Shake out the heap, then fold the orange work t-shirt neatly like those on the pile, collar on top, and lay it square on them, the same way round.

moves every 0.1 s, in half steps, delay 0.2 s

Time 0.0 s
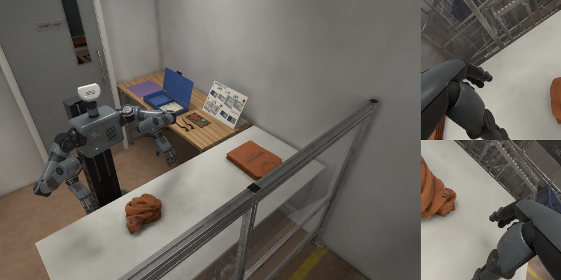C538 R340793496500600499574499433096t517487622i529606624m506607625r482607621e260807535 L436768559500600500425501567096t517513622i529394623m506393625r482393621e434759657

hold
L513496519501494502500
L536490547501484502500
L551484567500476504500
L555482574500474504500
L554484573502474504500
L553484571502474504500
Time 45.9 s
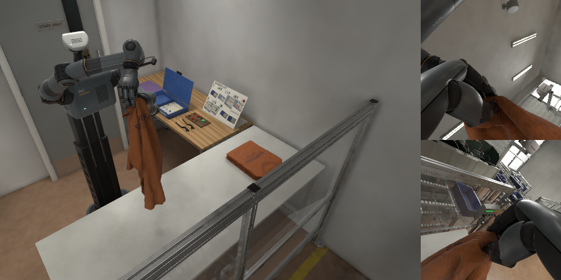C538 R419644507500599484489484402000t517544621i524558625m506555625r487549621e336634549 L410665524509518402534592520000t517457621i524443626m506446625r487452621e404737641

R507496501494492501500 L499488507499500533500e456518474
R506496504494492501500 L499488507498498536500e454516474
R506496504496492500500 L498488505497498534500e454514474
R505494502496492500500e495492504 L498488505499500533500e454510474
R505494502496492500500 L499486507499500533500e454506474
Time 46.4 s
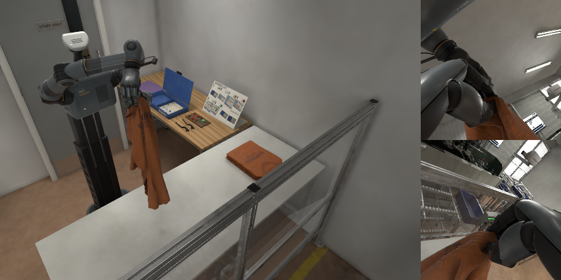C538 R421644508501598479496479402000t517544621i524558625m506555625r487549621e335634549 L410662526504519402504598519000t517456621i524443626m506446625r487451621e392742635

R506494504496492500500 L499488507497500534500e455504476
R505496502496494500500 L499490507497500534500e455504476
R507496501496494500500 L500490504500500535500e458500475
R505496502496494500500 L500490504499500529500e467498480
R503498501498496501500 Lr500502499e483498490
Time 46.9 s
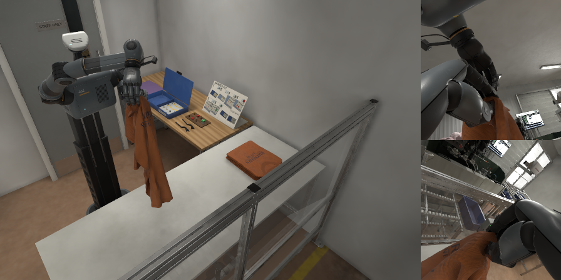C538 R423643508502597475503475403000t517544621i524558625m506555625r487549621e334633549 L410659527497518402473594518000t517456621i524443626m506447625r487451622e381743628

hold
hold
hold
hold
hold
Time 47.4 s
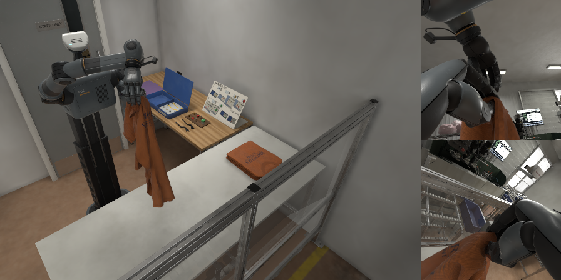C538 R423642508502597474505474404000t517544621i524558625m506555625r487549621e334632549 L410658527496517402467593518000t517456621i524443626m506447625r487451622e378743627

R498498501
hold
hold
hold
hold
hold
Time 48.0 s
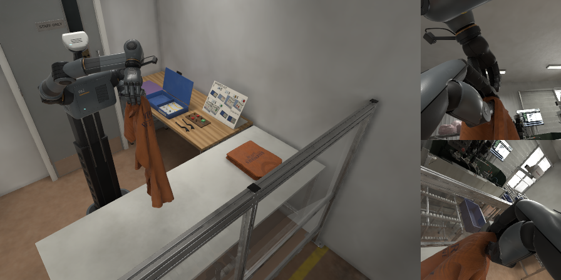C538 R423643508502597474505474403000t517544621i524558625m506555625r487549621e334632549 L410658527496517402467593518000t517456621i524443626m506447625r487451622e378743627

hold
hold
hold
hold
hold
hold
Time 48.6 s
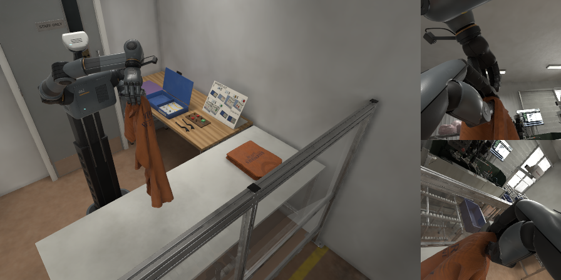C538 R423642508502597474505474403000t517544621i524558625m506555625r487549621e334632549 L410658527496517402467593518000t517456621i524443626m506447625r487451622e378743627

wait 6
Rt504522489i498480492m500490495r500501501
Rt502506497i500494497m500502498r499510502
Rt500481503i501513500m500515500r498521502
Rt500469503i502517500m500521500r497532501
Rt500467502i502523500m500519500r498523499
Rt500481500m500514499r499511498
Rt500494500i501507500r500502498
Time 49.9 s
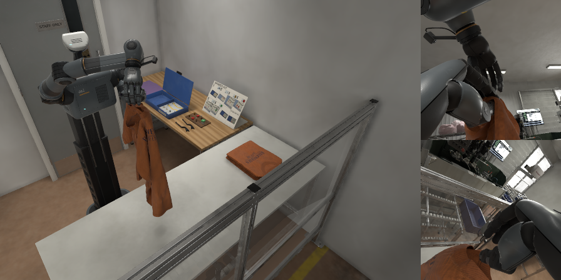C538 R423642508502597474505474404039t517518624i526574625m506574625r485579623e334632549 L410658527496517402467593518000t517456621i524443626m506447625r487452621e378743627

Ri500501500
Rm500501500
hold
L500498500
hold
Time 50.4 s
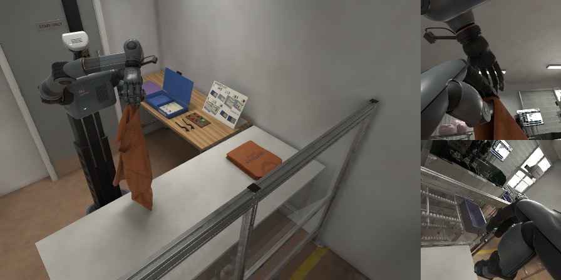C538 R423642508502597474505474404052t517512624i527581625m506581624r484581621e334632549 L410658528496517402467593518000t517457621i524444626m506447625r487452621e378743627

hold
hold
hold
hold
hold
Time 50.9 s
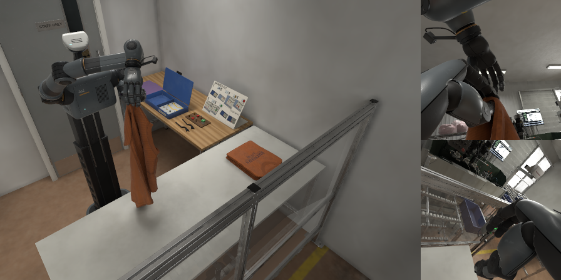C538 R423642508502597474505474404052t517512624i527581625m506581624r484581621e334632549 L410658527496517402467593518000t517456621i524444626m506447625r487452621e378743627

hold
hold
R490488476497490499500t500497500i500503500m500503500r500504500
R478474451493480499500t500495500i500505500m500505500r499506500
R470468437493476499500
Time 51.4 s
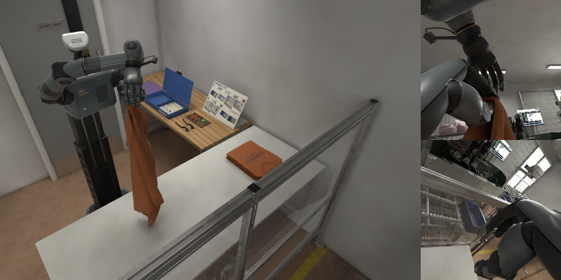C538 R423642507503596473507473404053t517512624i527582625m506582624r484581621e332632547 L410658528496517402467593518000t517456621i524444626m506447625r487452621e378743627

R469470435493476499500
R472470436493476499500
R472474442493476499500t500497500i500503500m500502501r500502500
R459496450495472498500t500492500i501508500m500508501r499508500e418500453
R440522454497470497500t500490500i501510500m500510500r499510500e390508443
